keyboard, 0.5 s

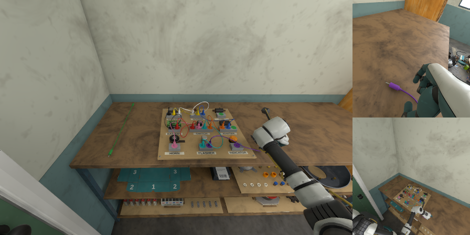R 507 530 508, -4 93 37, 99 0 11, 27, tips 16 18 107, 17 77 108, 7 44 74, -10 40 66, -21 39 60. Base. Head -17 33. Camera 561, 1 60 80, 100 -1 0

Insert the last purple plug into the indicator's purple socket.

> d1 w4 e1 x6 thumb 1 5 -1 index 0 -5 0
